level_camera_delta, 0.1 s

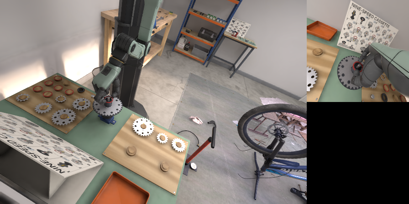R -81 497 474, 12 99 -8, -61 2 -79, 19, tips 22 30 129, 23 83 131, 8 53 81, -13 49 73. Base. Camera 637, 18 68 71, 97 -26 0

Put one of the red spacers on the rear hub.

R500502500497500502497t500501499i500496499m500500500r500500500 B500500500
